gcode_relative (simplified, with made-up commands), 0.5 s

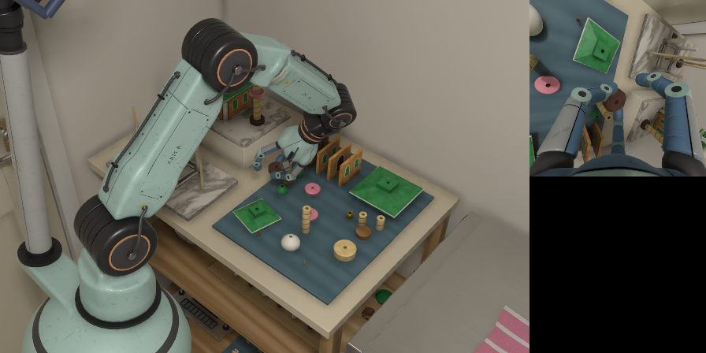R 418 31 130, -26 46 -85, 21 88 42, 45, tips 0 -9 147, 32 19 147, -39 24 147. Base. Camera -419 -787 1180, 52 53 -67, 71 -70 0

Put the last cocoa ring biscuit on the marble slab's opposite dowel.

G91 G1 X-62.4 Y87.7 Z50.8 A0.0 B0.0 C0.0 S30.3
